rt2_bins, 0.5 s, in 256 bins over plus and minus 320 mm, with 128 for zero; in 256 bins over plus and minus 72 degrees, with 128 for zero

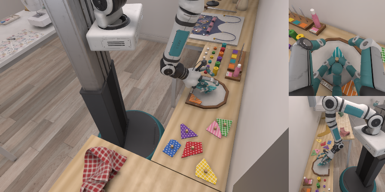R 503 -67 59, 80 12 -58, -39 -64 -66, 46, tips 0 -59 146, 57 -18 147, 8 10 147, 13 -17 93, -11 -4 147. Base. Camera 298 -751 714, -12 67 -73, 99 10 -8

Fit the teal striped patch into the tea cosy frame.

0 142 148 128 128 127 89 188 128 128 128 128 128 128 128 128 128 128 128 128 128 128 128 128 128 128
